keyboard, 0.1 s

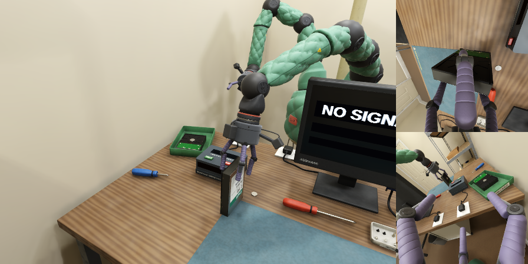R 197 352 1190, -44 19 -88, -89 0 45, 102. L 104 414 587, -19 94 -28, 4 29 96, 77. Camera 541, -1 44 90, 100 1 0

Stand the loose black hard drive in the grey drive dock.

L> f1
